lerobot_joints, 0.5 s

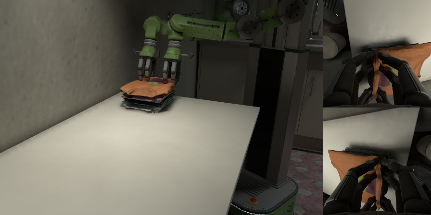R joints 20 -20 61 60 162 105 -80, 523 -288 86, 31 17 -94, -82 -44 -35, 1, tips 20 -2 146, 18 14 147, -18 13 147, -18 -4 145. L joints -51 19 36 42 128 114 41, 462 -178 87, 22 12 -97, 85 46 25, 2, tips 16 6 146, 18 -12 146, -18 -12 146, -18 6 146. Torso joints 756. Base. Camera 1371 810 426, -62 -71 -33, -76 65 2
{"right_j1.pos": 19.8, "right_j2.pos": -20.0, "right_j3.pos": 60.8, "right_j4.pos": 60.1, "right_j5.pos": 162.2, "right_j6.pos": 104.8, "right_j7.pos": -80.1, "right_grip.pos": 1, "right_thumb_x.pos": 19.8, "right_thumb_y.pos": -2.4, "right_thumb_z.pos": 146.5, "right_index_x.pos": 18.4, "right_index_y.pos": 14.2, "right_index_z.pos": 146.6, "right_middle_x.pos": -18.4, "right_middle_y.pos": 13.4, "right_middle_z.pos": 146.6, "right_ring_x.pos": -18.4, "right_ring_y.pos": -4.3, "right_ring_z.pos": 145.5, "left_j1.pos": -51.3, "left_j2.pos": 18.7, "left_j3.pos": 35.8, "left_j4.pos": 41.6, "left_j5.pos": 128.1, "left_j6.pos": 113.7, "left_j7.pos": 41.1, "left_grip.pos": 2, "left_thumb_x.pos": 16.1, "left_thumb_y.pos": 6.0, "left_thumb_z.pos": 146.2, "left_index_x.pos": 18.4, "left_index_y.pos": -12.0, "left_index_z.pos": 145.6, "left_middle_x.pos": -18.4, "left_middle_y.pos": -12.1, "left_middle_z.pos": 145.6, "left_ring_x.pos": -18.4, "left_ring_y.pos": 6.1, "left_ring_z.pos": 146.2, "t1.pos": 756.4, "forward.pos": 0.0, "left.pos": 0.0, "turn_left.pos": 0.0}

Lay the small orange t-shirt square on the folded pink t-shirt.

{"right_j1.pos": 20.0, "right_j2.pos": -20.2, "right_j3.pos": 61.2, "right_j4.pos": 60.2, "right_j5.pos": 162.0, "right_j6.pos": 105.5, "right_j7.pos": -81.0, "right_grip.pos": 78, "right_thumb_x.pos": 18.1, "right_thumb_y.pos": -57.9, "right_thumb_z.pos": 146.4, "right_index_x.pos": 18.4, "right_index_y.pos": 63.2, "right_index_z.pos": 145.2, "right_middle_x.pos": -18.4, "right_middle_y.pos": 63.5, "right_middle_z.pos": 145.4, "right_ring_x.pos": -18.4, "right_ring_y.pos": -64.5, "right_ring_z.pos": 144.7, "left_j1.pos": -51.3, "left_j2.pos": 18.4, "left_j3.pos": 36.3, "left_j4.pos": 41.7, "left_j5.pos": 127.7, "left_j6.pos": 114.5, "left_j7.pos": 40.8, "left_grip.pos": 78, "left_thumb_x.pos": 18.3, "left_thumb_y.pos": 57.2, "left_thumb_z.pos": 147.5, "left_index_x.pos": 18.4, "left_index_y.pos": -64.1, "left_index_z.pos": 145.0, "left_middle_x.pos": -18.4, "left_middle_y.pos": -63.6, "left_middle_z.pos": 145.5, "left_ring_x.pos": -18.4, "left_ring_y.pos": 64.0, "left_ring_z.pos": 144.9, "t1.pos": 756.2, "forward.pos": 0.0, "left.pos": 0.0, "turn_left.pos": 0.0}
